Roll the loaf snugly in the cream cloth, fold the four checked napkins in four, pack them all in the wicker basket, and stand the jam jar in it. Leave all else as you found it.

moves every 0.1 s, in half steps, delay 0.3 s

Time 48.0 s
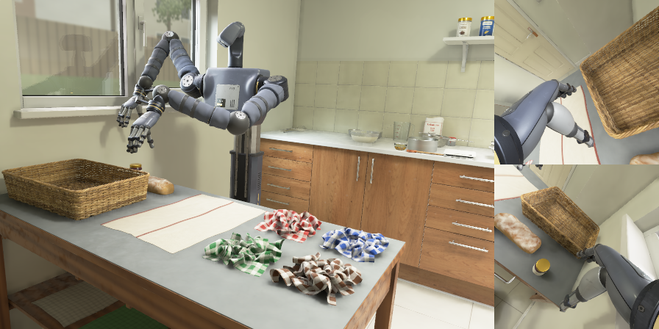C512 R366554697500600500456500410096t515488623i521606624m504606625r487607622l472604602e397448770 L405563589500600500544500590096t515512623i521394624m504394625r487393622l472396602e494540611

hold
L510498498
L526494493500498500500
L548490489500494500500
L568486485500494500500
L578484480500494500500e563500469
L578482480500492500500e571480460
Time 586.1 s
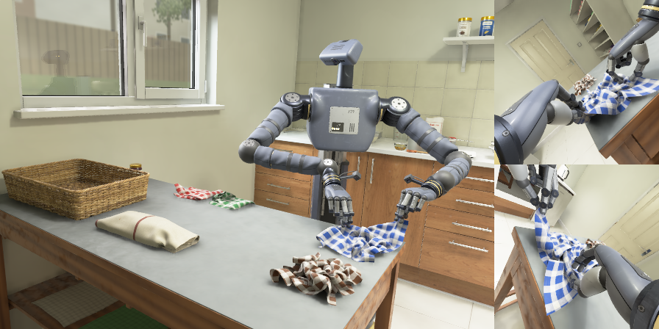C512 R586611534504594466509466406026t516530622i523572625m506572624r490540565l479539558e508566607 L624599518453582467566557548000t513457624i524453625m506449626r490457556l478458551e713569606

R500512500 L504498506
R498510502 L504498508502500496500
R500510504 L506500508504500494500
R502508510t501498501 L506500508504500494500
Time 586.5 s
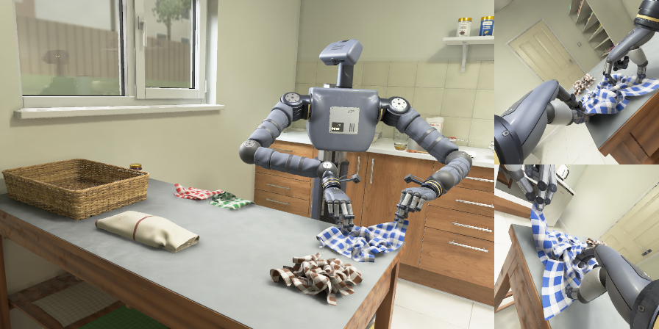C512 R585613532504594466509466406049t514515624i523579625m506579625r490540566l479539559e508567607 L625599519454582467567557548000t513457624i524453625m506449626r490457556l478458551e714569606

R504508516t501497501 L506502510504502496500
R506506520t502495501 L508500510504502496500
R507506524t502492501e500502502 L508500512502502496500
R507506526t502490501 L506498512502502496500
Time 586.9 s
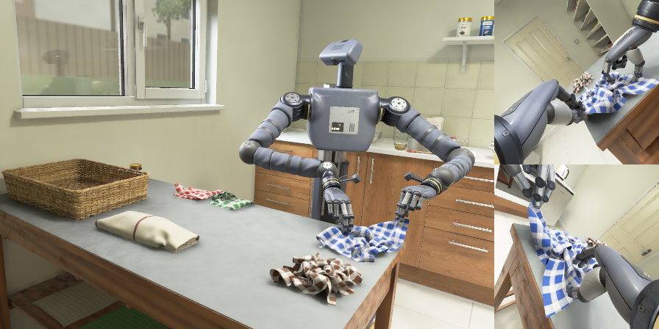C512 R585613533504594466509466406045t514519624i523580625m506579625r490540566l479539560e508568608 L626599521457585469569553549000t513457624i524453625m506449626r490457556l478458551e716567606

R507506524t502489501 L506500512504502496500
R507506524t502488501 L508498510504502496500
R507506524t503487500 L508500512
R507508524t503487500 L506500510502502498500
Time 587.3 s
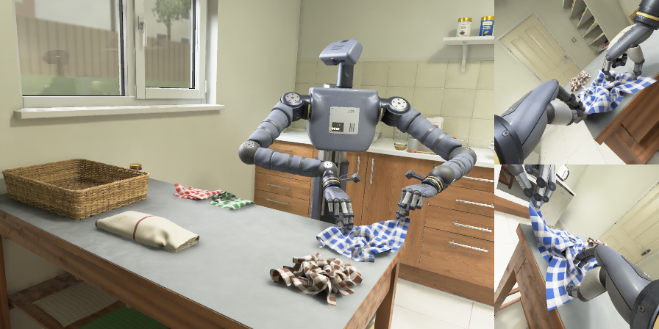C512 R586613537504594466509465407044t514520624i523580625m506579625r490540566l479539560e508568608 L628599524459586471571550549000t513457624i524453625m506449626r490457556l478458551e718565607

R504508520t503487500 L504500508502502498500
R502508516t502487500 L504498504502502498500
L502500502
Rt501487500
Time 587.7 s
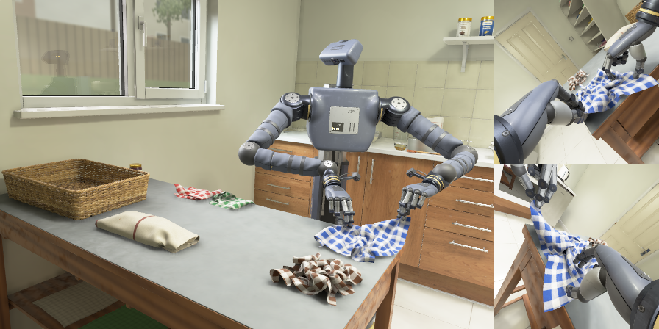C512 R588613541504594465509465407047t515517624i523580625m506579625r490540566l479539560e508569609 L629599526460588473573548549000t513457624i524453625m506449626r490457556l478458551e719564608

Rt501487501
hold
R500508506502500502500t501487501
R500504510t501486500
R502498514
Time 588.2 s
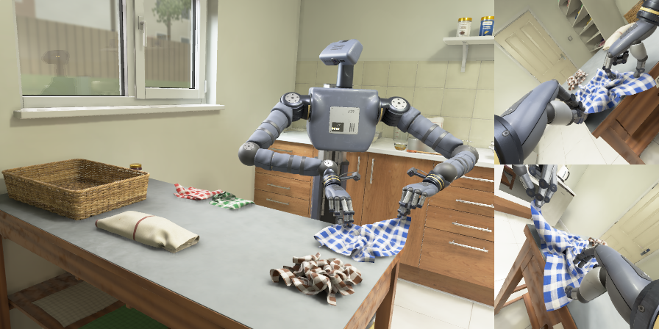C512 R588613542504594466509465407048t516516624i523580625m506579625r490540566l479539560e508570610 L630599526461588474573547549000t513457624i524453625m506449626r490457556l478458551e720563608

R500490516
R502484518498502500500
R504484522492504500500t499504500
R509492528484504500500t499510500e506514510
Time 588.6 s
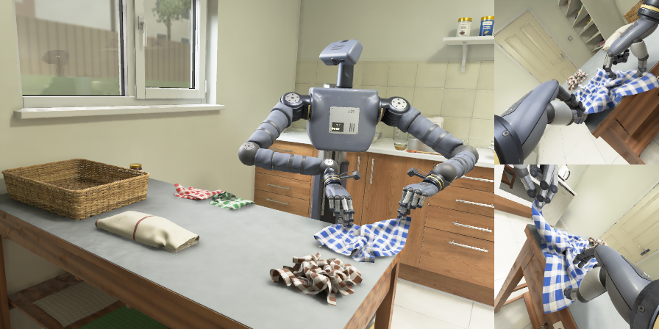C512 R588612542503594466509466406052t516512625i523580625m506579625r490540566l479539560e508569610 L630599526461588474573547549000t513457624i524453625m506449626r490457556l478458551e720563608

R513500534474506501500t499510500e510526516
R517504540470508499500t499507500
R517508542468510499500
R517508540466510499500
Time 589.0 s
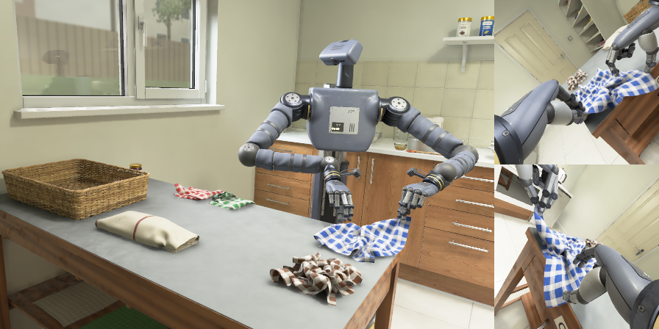C512 R589609547502592461507461408057t516507625i523580625m506579625r490540566l479539560e508571611 L630599526461588474573547549000t513457624i524453625m506449626r490457556l478458551e720563608

R517508538466510501500
R517510536468508501500e530534519
R515516530468508501500e530530515
R510522520468508501500e530528515
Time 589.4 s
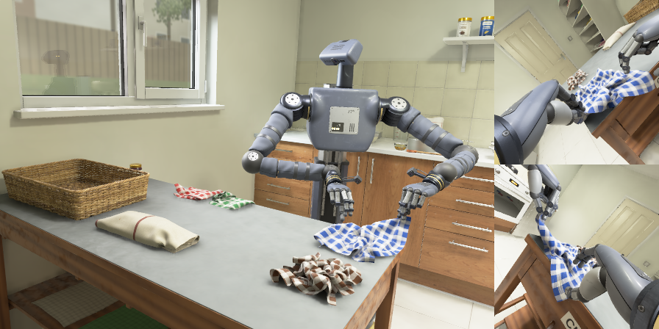C512 R592610555499580440501440420050t515514625i523580625m506579625r490540566l479539560e512580617 L630599526461588474573547549000t513457624i524453625m506449626r490457556l478458551e720563608

R508530510468506501500e532526513
R504534504468506503500
R504536502470506503500
R504534502472506503500
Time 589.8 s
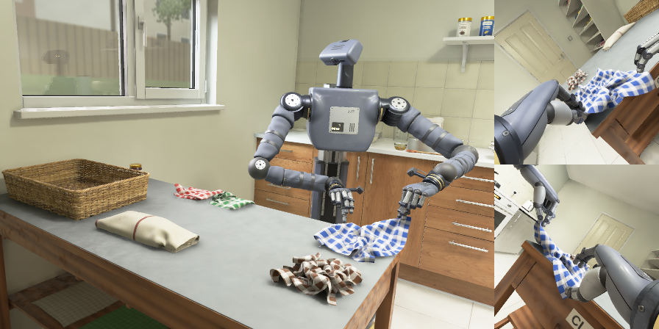C512 R595613561495563423497423437050t515514625i523580625m506579625r490540566l479539560e519587620 L630599526461588474573547549000t513457624i524453625m506449626r490457556l478458551e720563608

R504526502478504502500
R502518500486502500500
R500508500494502500500
hold
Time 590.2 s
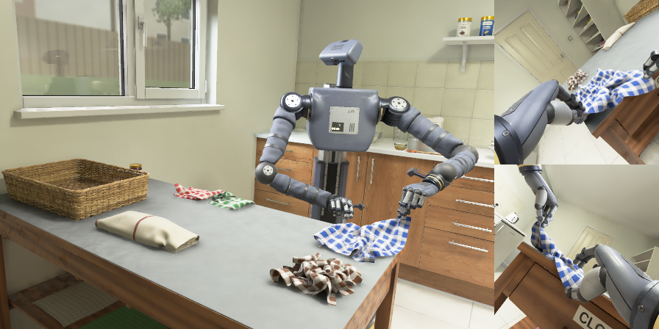C512 R596619561490544411496410456050t515514625i523580625m506579625r490540566l479539560e527592623 L630599526461588474573547549000t513457624i524453625m506449626r490457556l478458551e720563608

hold
R496502496498500500500t500497500i500503500m500503500
R494502492496502500500t500489500i500511500m500511500
R492504490496502500500
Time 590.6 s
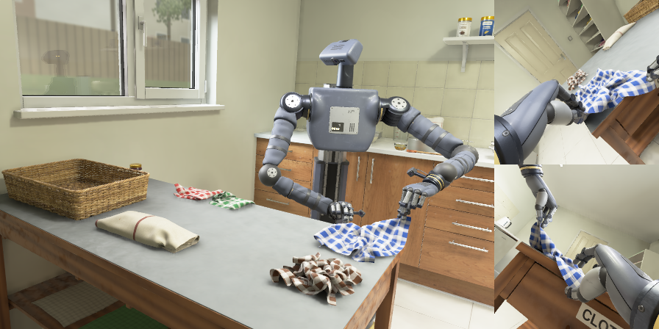C512 R596621561489538408496408462050t515514625i523580625m506579625r490540566l479539560e530594624 L630599526461588474573547549000t513457624i524453625m506449626r490457556l478458551e720563608

R492504488496504500500
R490506486494504502500
R492504486494504500500
R490504486494504500500
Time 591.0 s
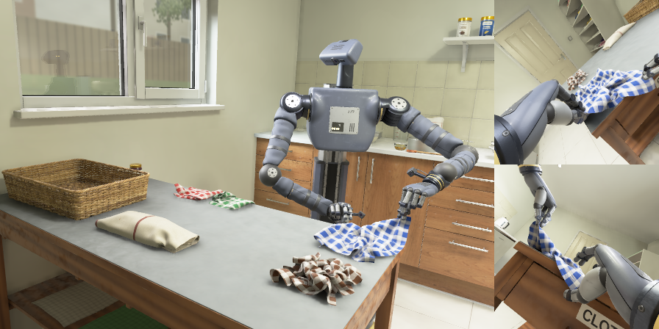C512 R596622560488536408496407464063t515508625i523587625m506586625r490540566l479539560e530594624 L630599526461588474573547549000t513457624i524453625m506449626r490457556l478458551e720563608

R492502484
R492502482498502500500
R492500480
R492500480
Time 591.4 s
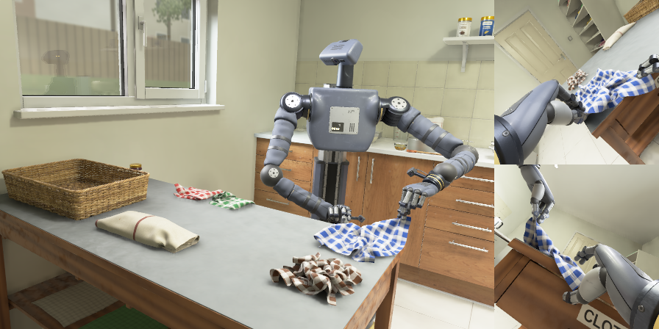C512 R593623556485532406495405468072t515503625i523590625m506590625r490540566l479539560e531594623 L630599526461588474573547549000t513457624i524453625m506449626r490457556l478458551e720563608

R492498480e498490486
R492498484
R496496488
R498492496
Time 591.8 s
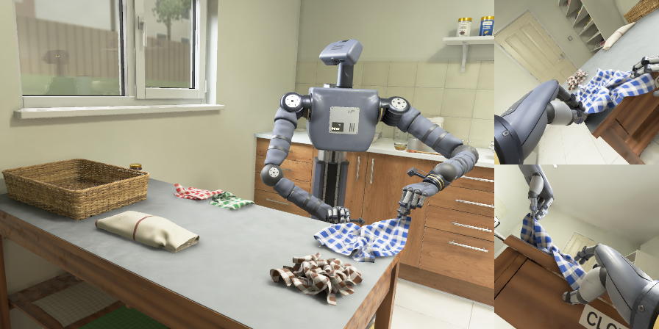C512 R591623552484531406495405469072t515503625i523590625m506590625r490540566l479539560e532593622 L630599526461588474573547549000t513457624i524453625m506449626r490457556l478458551e720563608

R500488500
R502488502
R502488502
R502486504
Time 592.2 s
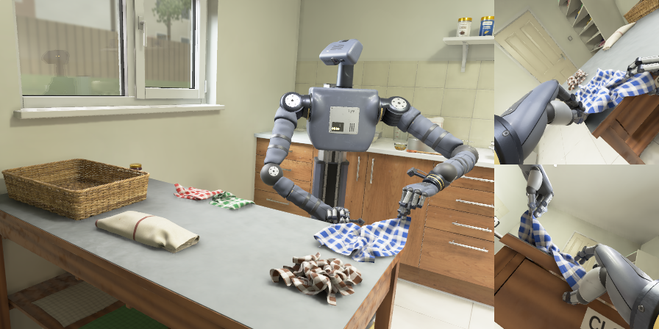C512 R590622550484531406495405469072t515503625i523590625m506590625r490540566l479539560e531592620 L630599526461588474573547549000t513457624i524453625m506449626r490457556l478458551e720563608

R502486506
R502490504
R502494502
R502496502
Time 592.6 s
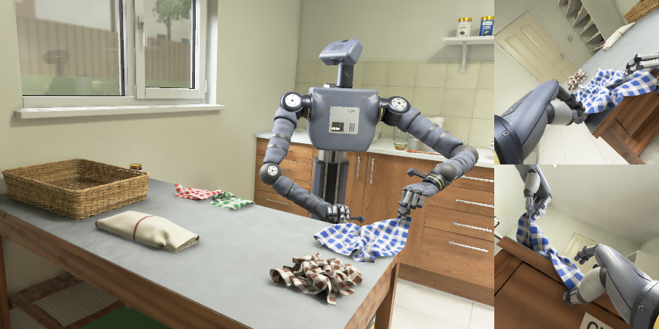C512 R591619550484531406495405469072t515503625i523590625m506590625r490540566l479539560e530591620 L630599526461588474573547549000t513457624i524453625m506449626r490457556l478458551e720563608

hold
hold
hold
R500498500t500507500i500494500m500495500
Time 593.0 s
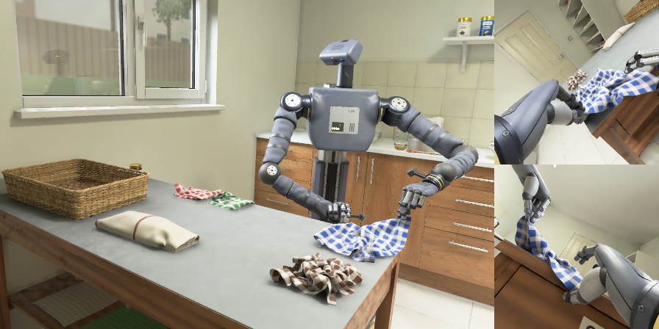C512 R591618551484531406495405469072t515503625i523590625m506590625r490540566l479539560e529591620 L630599526461588474573547549000t513457624i524453625m506449626r490457556l478458551e720563608

R500494502t500509500
R502490502t500503500i500494500m500495500
R502490504t500503499i500495500m500495500
R502488504t500502500i500498501m500498500
R502488504t501515499i500492500m500493499r500501498l500501498
R502488504t500504500i500498500m500498500r500501500l501500500
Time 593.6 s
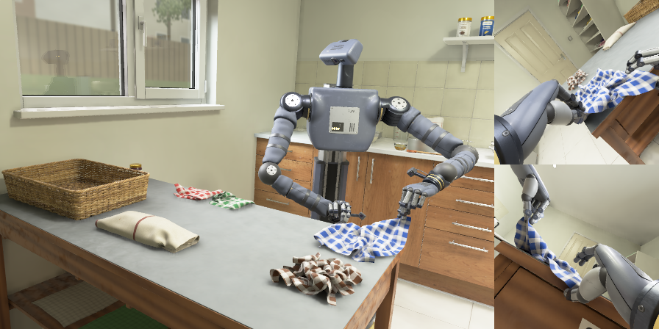C512 R591617551484531406495405469060t515510625i523585625m506585625r490540566l479539560e529591620 L630599526461588474573547549000t513457624i524453625m506449626r490457556l478458551e720563608

R502488504t500498500i500501500
R500486504m500502500r500500501l500500501
R500488504
R502490502m500501500
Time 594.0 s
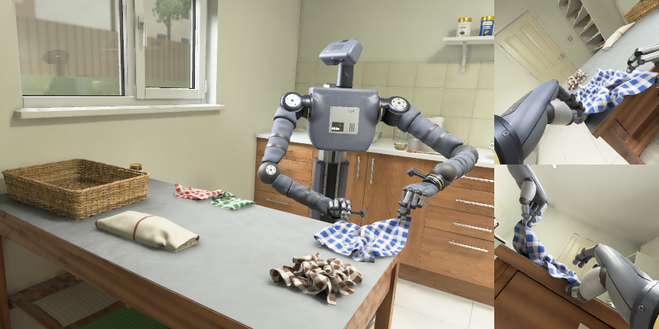C512 R592614552484531406495405469045t515519624i523578625m506579625r490541565l479539559e528591620 L630599526461588474573547549000t513457624i524453625m506449626r490457556l478458551e720563608

R502494502
hold
hold
hold
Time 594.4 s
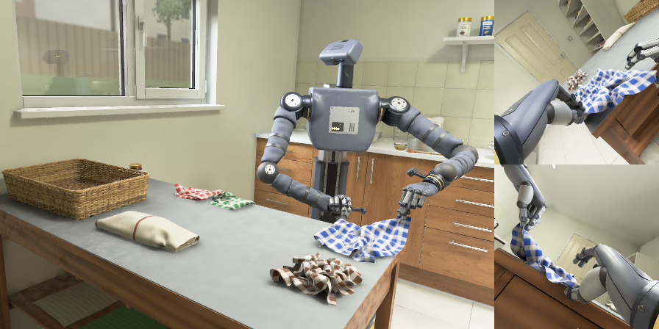C512 R592612553484531406495405469053t515513624i523581626m506581625r490541566l478539560e527590620 L630599526461588474573547549000t513457624i524453625m506449626r490457556l478458551e720563608

Rt500505500i500495500m500495500
hold
R500498500t500505500i500495500m500495500
Rt500504500i500495500m500495500
Rt500504500i500494500m500495500
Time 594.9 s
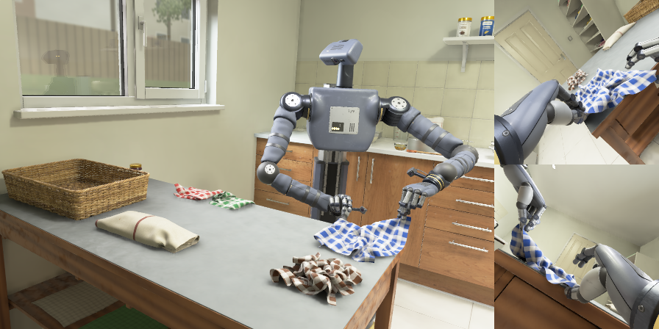C512 R592611553484531406495405469049t515515624i523579626m506579625r490541566l478539560e527590620 L630599526461588474573547549000t513457624i524453625m506449626r490457556l478458551e720563608

Rt500504500i500494500m500495500
Rt500504500i500494500m500495500
Rt500504500i500494500m500495500
Rt500504500i500494500m500495500
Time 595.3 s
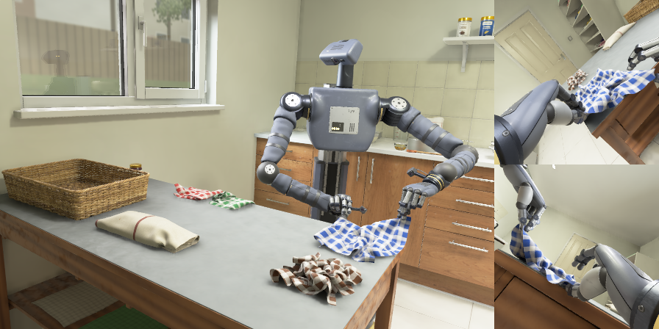C512 R592611553484531406495405469037t515520624i523572626m506572625r490541566l478539560e527590620 L630599526461588474573547549000t513457624i524453625m506449626r490457556l478458551e720563608

Rt500505500i500494500m500495500
Rt500505500i500494500m500495500
Rt500505500i500494500m500495500
Rt500505500i500494500m500495500
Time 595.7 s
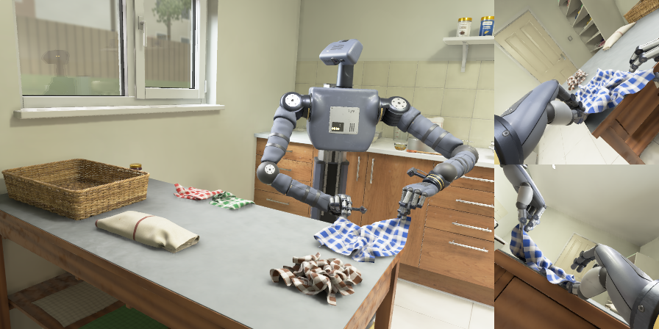C512 R592611553484531406495405469026t515524625i523565626m506566625r490541566l478539560e527590620 L630599526461588474573547549000t513457624i524453625m506449626r490457556l478458551e720563608

Rt500505500i500494500m500495500
Rt500505500i500493500m500495500
Rt500505500i500493499m500495500
Rt500505500i500493499m500495500
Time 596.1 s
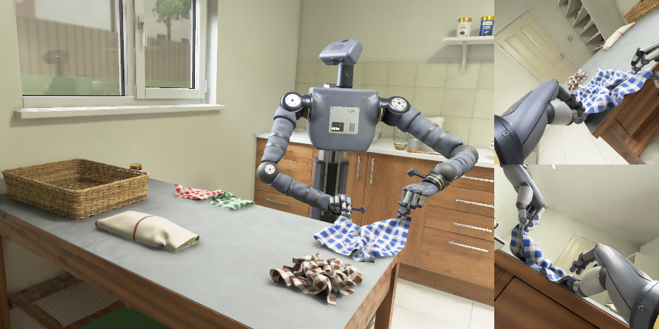C512 R592611553484531406495405469013t515530625i523557626m506560625r490541566l478539560e527590620 L630599526461588474573547549000t513457624i524453625m506449626r490457556l478458551e720563608

Rt500506500i500495499m500495500
Rt500506500i500497499m500495500
Rt500507499m500494500
Rt500505498m500498499
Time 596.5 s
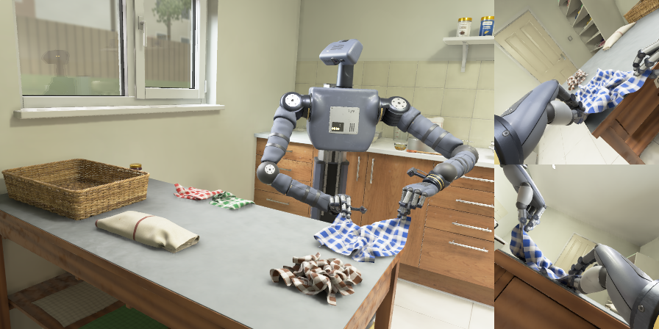C512 R592611553484531406495405469001t515536625i524549625m506554625r490541566l478539560e527590620 L630599526461588474573547549000t513457624i524453625m506449626r490457556l478458551e720563608

Rt501521493i497492497m499491495r500500499l500500499
Rt504535484i495486493m498485490r500500497l501500497
Rt506544476i493481490m498481487
Rt505543477m498482488r500500497l501501497
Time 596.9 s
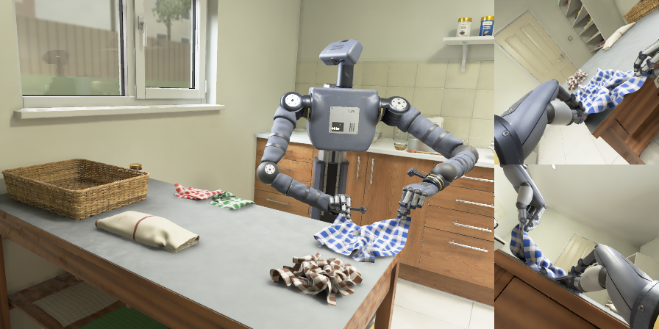C512 R592611553484531406495405469000t515535626i524548625m507551626r490541566l478539560e527590620 L630599526461588474573547549000t513457624i524453625m506449626r490457556l478458551e720563608

Rr500500497l501500498
Rl500500498
R496498502504498500500r499500497l500500498 L500498504500498498500
R490492504512496500500l500500498 L500496508502496496500
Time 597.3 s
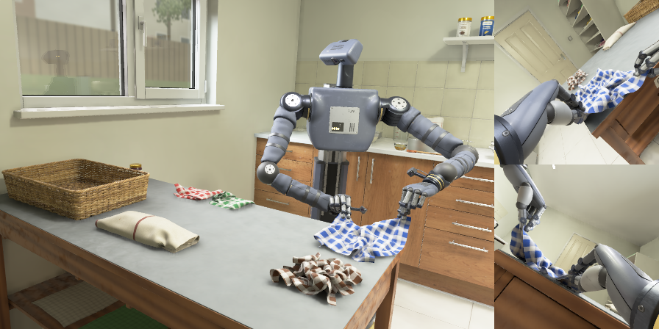C512 R592611553484531406495405469000t515539625i524550626m506550625r491540563l479540557e527590620 L630599526461588474573547549000t513457624i524453625m506449626r490457556l478458551e720563608

R484484506522494498500r500501497l500501498 L500494512504496496500
R480478510530492497500t505540478r500501497l500501498e448474497 L500494518506494494500
R478476510532490497500l500501498e442468497 L500494520506492492500e512482500
R478476510534490495500r500501498e444466501 L500492518506492492500
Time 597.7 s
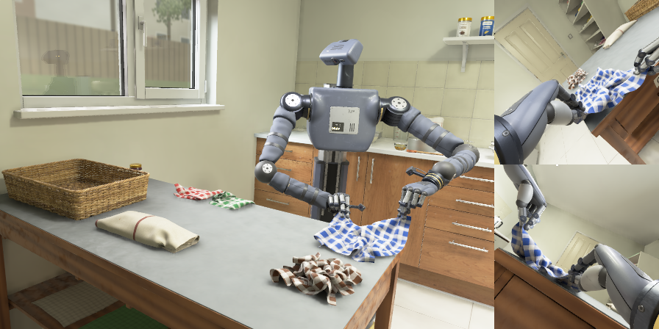C512 R591610554486537408495407463000t515540625i524550626m506550625r490540559l479540554e525589620 L630598527463589474573545551000t513457624i524453625m506449626r490457556l478458551e720562608

R478476510534490495500m498481488l500501499 L500494518506492492500
R478476510534490497500r500502499 L500494520506492492500
R476478511534490499500 L500494522506492492500
R476478511534490499500 L500494522506492494500
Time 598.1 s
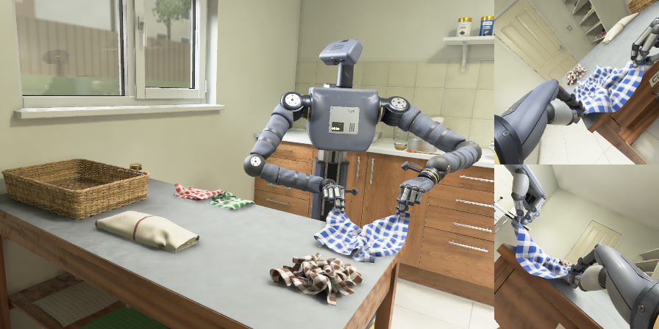C512 R587606556493558419496419442000t515540625i525551626m506551626r490542556l478541551e513583620 L630597531469592476573539556000t513457624i524453625m506449626r490457556l478458551e723559608

R476480511534488499500 L499496526504492494500
R476480511534488501500e456450495 L497496528504492494500
R476482513534488503500e460448493 L497496530506492494500
R476484513532490503500e464450497 L497496530506492494500
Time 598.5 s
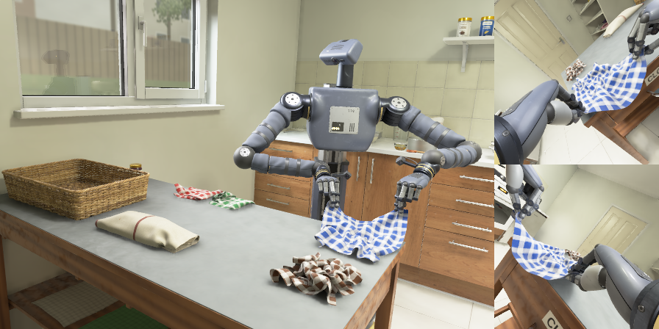C512 R582602559500577436501436423000t515541625i525551626m507551626r490543556l478542551e503575621 L631596536475594478571533562000t513457624i524453625m506449626r490457556l478458551e723559610

R476484513532490501500 L495496530506492496500
R476484513534490501500 L495496530504492496500
R478486510530490503500 L495498526504494496500
R484490508522492502500 L496498520504496496500
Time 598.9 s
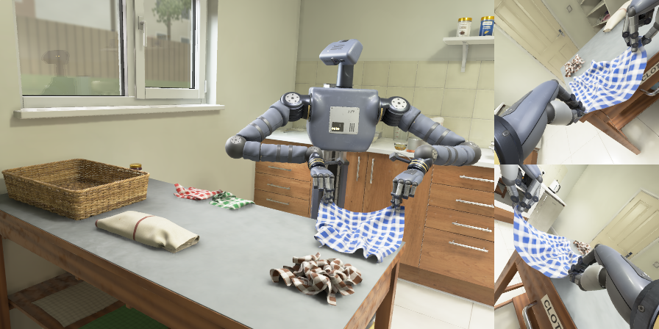C512 R577599563503590456509456410000t515541624i525551626m507552627r490543556l478542551e494565620 L630595543481596480568528568000t513457624i524453625m506449626r490457556l478458551e724561611

R492494504512496500500 L498500510
R498498502506498500500 L500500504
hold
L500500500500498500500
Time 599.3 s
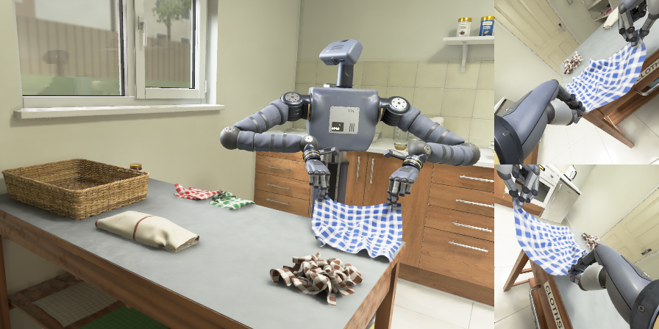C512 R573596565504597474516474405000t515542624i525552626m507553627r490543556l478542551e488556621 L629595548484597482566524571000t513456624i524453625m506449626r490457556l478458551e724562612

hold
hold
hold
R498502504 L502502508
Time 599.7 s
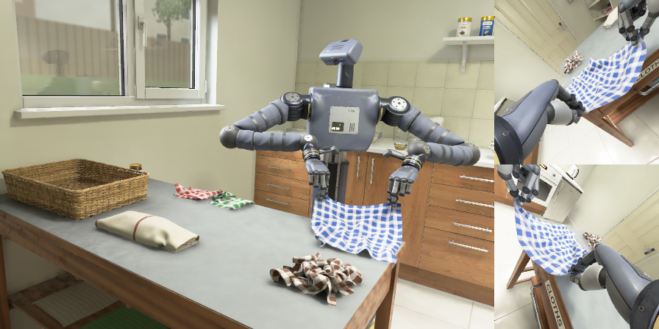C512 R573596565504597476516475404000t515542624i525552626m507553627r490543556l478542551e488555621 L629595548484597482565524572000t513456624i524453625m506449626r490457556l478458551e724562612

R498504510500498500500 L504504516502498500500
R498506516500496500500 L505506524502496500500
R498506520502494502500 L507508530500496498500
R496508522502494502500 L507510534500496498500
R496508522502494500500 L509510534502494500500
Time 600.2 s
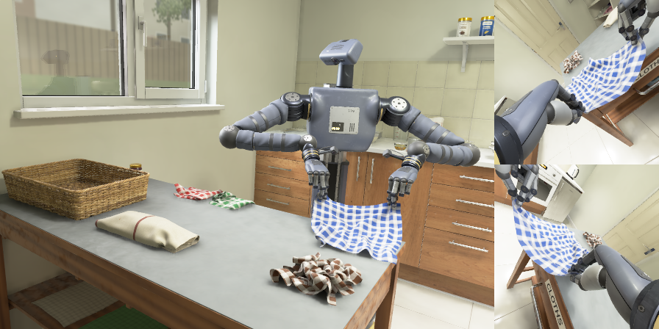C512 R573597566504597476517475405000t515542624i525552626m507553627r490543556l478542551e487555622 L630595549484597482565524572000t513456624i524453625m506449626r490457556l478458551e724562613

R496508522502494500500 L509510534502494500500
R496508522502494500500 L507510534502496498500
R496508522502494500500 L507510532502496498500
R496508522502494500500 L507510532502494500500
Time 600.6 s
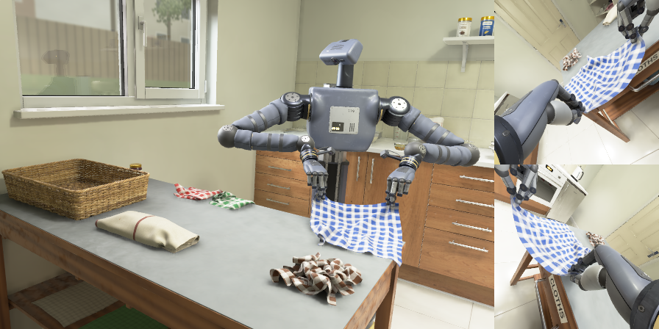C512 R572598571505597477521476405000t515542624i525552626m507553627r490543556l478542551e485555625 L631597556485597482563523575000t513456624i524453625m506449626r490457556l478458551e726563617

R496508522502494500500 L507510532500494500500
R496508522502494502500 L509510534500496498500
R496508520502492502500e490490510 L509510534502496498500
R496508520502494500500e490490510 L507510532502494500500
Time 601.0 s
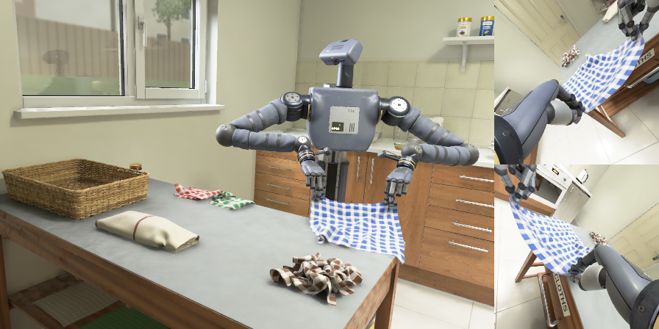C512 R571600575506597478526477406000t515542624i525552626m507553627r490543556l478542551e483554628 L633600563486598483560522577000t513456624i524453625m506449626r490457556l478458551e728564622

R496506516502496500500 L505508526502496500500
R498506512500496500500 L504506518
R498504506500498500500 L504504510500498498500
hold
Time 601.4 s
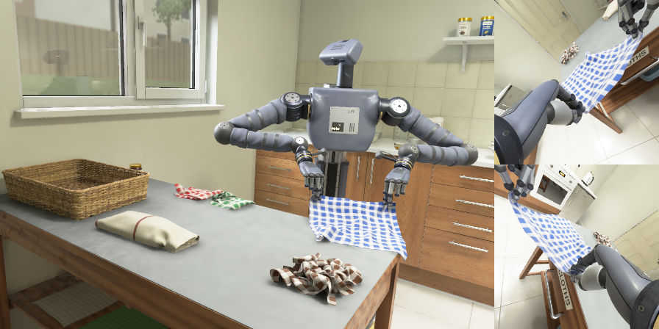C512 R571602580506598480530479407000t515543624i525551626m507553627r490543556l478542551e481552631 L634602570487598483557521579000t513456624i524453625m506449626r490457556l478458551e730564626

hold
hold
hold
Le502492496
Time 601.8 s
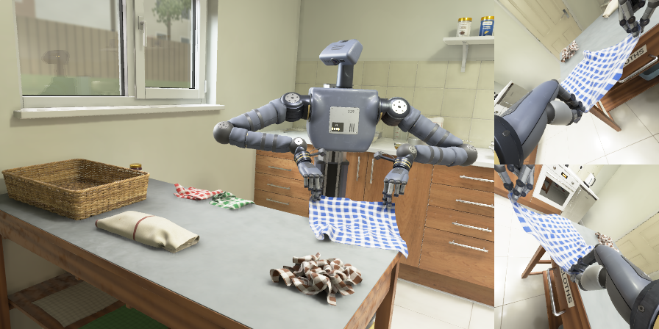C512 R570603582507598480532479408000t514543624i525551626m507553627r490543556l478542551e480552633 L635603573488598483556521580000t513456624i524453625m506449626r490457556l478458551e731565628

R500496500 L500496500
R500488500e500488500 L500488500e502484500
R500478500e500476500 L500478500e502476502
R500470500e500468500 L500470500e502468502
R500462502e500462500 L500462502e502462502
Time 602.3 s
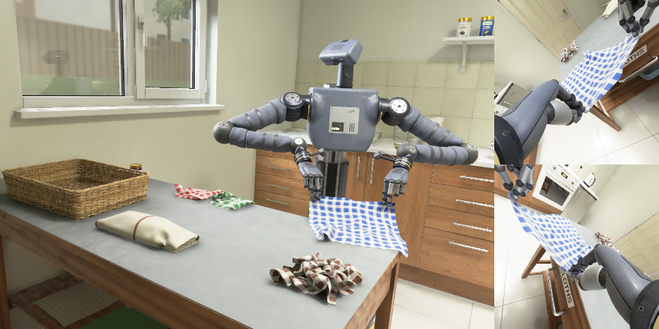C512 R570602582507598480532479407000t514543624i525551626m507553627r490543556l478542551e480552632 L635602573489598483556521580000t513456624i524453625m506449626r490457556l478458551e731564627

R498452500e498454500 L502454502e502454500
R498446500e498452500 L502446500e502452498
R500448500e498454500 L500448500e502454498
R500452500e500454500 L500452500e500454500
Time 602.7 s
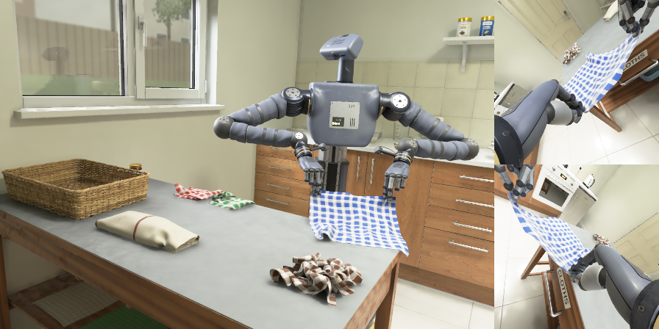C512 R571596582507598480532479408000t514543624i525551626m507553627r490543556l478542551e480546632 L635596573488598483556521580000t513456624i524453625m506449626r490457556l478458551e731557627

R500454500e500454500 L500452500e500454500
R498454500e500454500 L500454500e500454500
R498456500e500454500 L500456500e500456500
R500456500e500456500 L500456500e502456500
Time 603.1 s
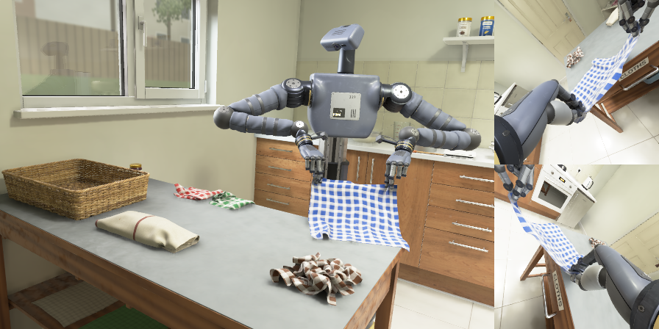C512 R571585582507598480532479408000t514543624i525551626m507553627r490543556l478542551e480535632 L635585573488598483556521580000t513456624i524453625m506449626r490457556l478458551e731547627

R500456500e500456500 L502454500e502456500
R500458500e500458500 L502458500e502456502
R500458500e500456500 L500458500e500456500
R500456500e500456500 L500458500e500456500
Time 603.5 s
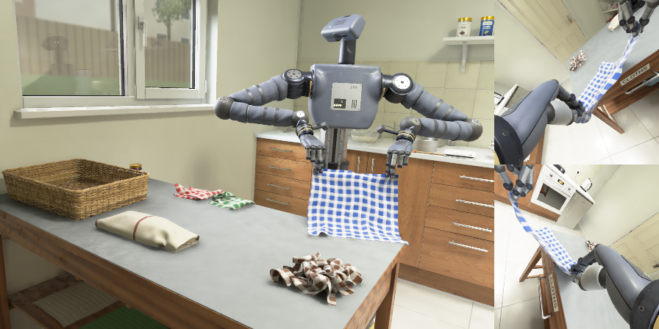C512 R570575582507598480532479408000t514543624i525551626m507553627r490543556l478542551e480525632 L635575573488598483556521580000t513456624i524453625m506449626r490457556l478458551e731537627

R498456500e500456500 L500456500e500456500
R498456502e498456500 L500456500e502456500
R500458502e500458500 L500456500e502456500
R500458500e500458500 L502458500e502458502
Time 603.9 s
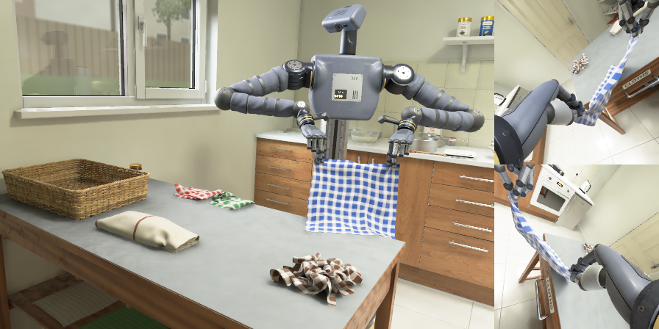C512 R571566582507598480532479408000t514543624i525551626m507553627r490543556l478542551e480516632 L635565573489598483556521580000t513456624i524453625m506449626r490457556l478458551e731528627

R500458500e500458500 L502458500e502458502
R498458500e500458500 L500458500e500458500
R498460500e500458500 L500460500e500458500
R500460500e500460500 L500460500e500458502
